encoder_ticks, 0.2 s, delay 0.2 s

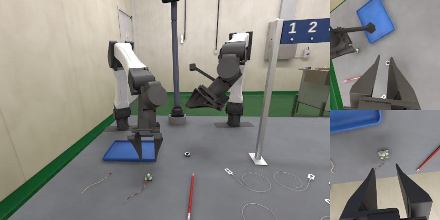R joints 28 17 102 34 105 27, 438 -125 59, 51 -2 -86, 3 100 0, 43. L joints 28 4 99 60 55 76, 295 25 189, -5 -63 -78, -69 58 -42, 21. Camera 900 -64 369, -95 0 -31, 1 100 -3
2370,2238,3206,2440,3241,2350,43,2365,2090,3177,2726,2670,2916,21

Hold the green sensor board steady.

2362,2296,3189,2431,3227,2346,43,2365,2090,3177,2726,2670,2916,21
